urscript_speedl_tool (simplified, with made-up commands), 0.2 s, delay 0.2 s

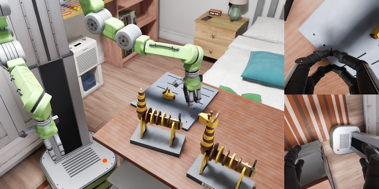R -393 763 674, -14 97 18, -61 -23 76, 126, tips 18 -74 147, 18 74 147, -18 74 147, -18 -74 147. L 217 762 915, 10 99 1, -22 1 97, 4, tips 19 9 146, 18 -11 146, -18 -4 145, -18 6 145. Base. Camera 855, -2 62 79, 100 3 0

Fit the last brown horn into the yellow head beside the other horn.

right: speedl(in_tool([0.000, 0.002, 0.000, 0.00, 0.00, 0.00]), a=5)
right: rq_move(0)
right: set_thumb([0.000, 0.000, 0.000])
right: set_index([0.000, 0.000, 0.000])
right: set_middle([0.000, 0.000, 0.000])
right: set_ring([0.000, 0.000, 0.000])
left: speedl(in_tool([0.050, 0.228, -0.050, -0.06, -0.02, -0.59]), a=5)
left: rq_move(255)
left: set_thumb([0.000, 0.000, 0.000])
left: set_index([0.000, 0.000, 0.000])
left: set_middle([0.000, 0.000, 0.000])
left: set_ring([0.000, 0.000, 0.000])
set_base([0.000, 0.000, 0.00])
